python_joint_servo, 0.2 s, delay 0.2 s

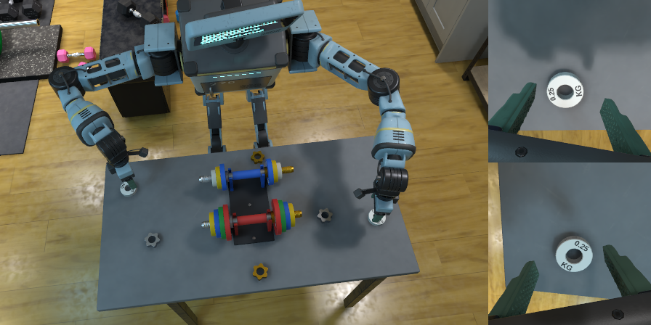R joints 123 81 -93 118 -90 90 -74, 418 -415 883, 0 0 -100, 93 36 0, 76. L joints 133 42 -115 59 -74 81 -89, 637 413 885, 0 2 -100, -97 23 0, 76. Torso joints 361. Base. Camera 1122 -49 2151, -49 3 -87, 11 99 -2
right.servo_j([2.153, 1.410, -1.630, 2.058, -1.569, 1.565, -1.288])
right.gripper.move(0.076)
left.servo_j([2.313, 0.735, -2.008, 1.036, -1.299, 1.406, -1.560])
left.gripper.move(0.076)
torso.move(0.361)
base.move(0.000, 0.000, 0.000)

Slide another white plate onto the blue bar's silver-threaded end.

right.servo_j([2.123, 1.411, -1.641, 2.031, -1.589, 1.531, -1.316])
left.servo_j([2.280, 0.730, -2.004, 0.998, -1.300, 1.386, -1.590])
